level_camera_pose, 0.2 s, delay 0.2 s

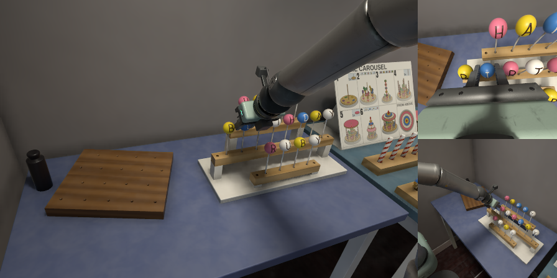R 124 360 670, -23 75 62, 93 -1 36, 32. Base. Camera 543, 3 52 85, 100 -6 0
R531590418477575562593499536032 B500500500

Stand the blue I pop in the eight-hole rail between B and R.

R531591418477575562593499536030
